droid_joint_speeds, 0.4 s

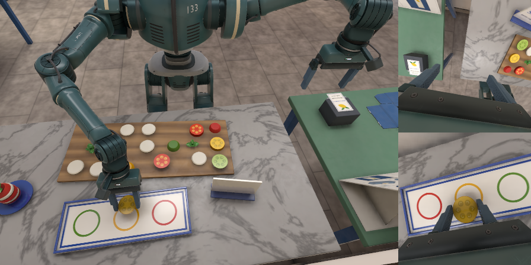R joints 85 26 -99 66 -107 59 43, 660 -163 915, 42 3 -91, 7 -100 0, 54. L joints -18 114 29 94 113 -97 15, 400 448 1149, 0 0 -100, 0 -100 0, 110. Torso joints 417. Base. Camera 870 27 1585, -57 6 -82, 6 100 3

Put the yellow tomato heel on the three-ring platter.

[-0.06, -0.12, 0.04, -0.33, 0.08, -0.06, -0.22, 0.51, 0.00, 0.00, 0.00, 0.00, 0.00, 0.00, 0.00, 0.00, 0.000, 0.000, 0.000, 0.000]
